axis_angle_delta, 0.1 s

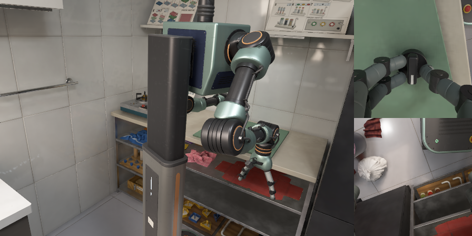R 152 -276 867, 0 0 -100, 0 100 0, 126, tips 0 -75 146, 12 74 147, -12 74 147. L 463 230 825, 0 0 -100, -100 2 0, 16, tips 0 17 146, 12 -16 147, -12 -16 147. Base. Camera -616 -761 1446, 56 76 -34, 81 -58 5

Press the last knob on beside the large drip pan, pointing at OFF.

right position: 0.0 0.0 0.0; rotation: -0.92 -0.40 -0.01 0.1; index: 0.0 0.0 0.0; middle: 0.0 0.0 0.0
left position: 0.1 0.0 0.0; gripper: 0.7; thumb: 0.0 -0.5 0.0; index: 0.0 0.5 0.0; middle: 0.0 0.5 0.0
